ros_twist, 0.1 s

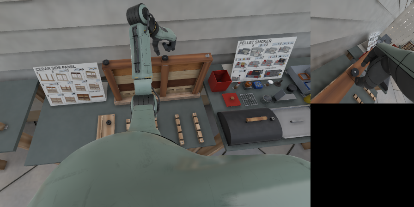R 659 -326 1141, 2 -3 -100, 2 -100 3, 25, tips 19 26 149, 19 87 150, 8 52 89, -13 48 80. Base. Head -24 60. Camera 91 -28 1688, 46 -20 -87, -40 -92 0

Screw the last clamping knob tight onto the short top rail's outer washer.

twist: {linear: {x: -0.054, y: 0.180, z: -0.071}, angular: {x: -0.18, y: -0.14, z: 0.72}}
gripper: {position: 0.025}
thumb: {thumb_x: 0.000, thumb_y: 0.000, thumb_z: 0.000}
index: {index_x: 0.000, index_y: 0.000, index_z: 0.000}
middle: {middle_x: 0.000, middle_y: 0.000, middle_z: 0.000}
ring: {ring_x: 0.000, ring_y: 0.000, ring_z: 0.000}
cmd_vel: {linear: {x: 0.000, y: 0.000}, angular: {z: 0.00}}
head: {pan: 0.00, tilt: 0.00}
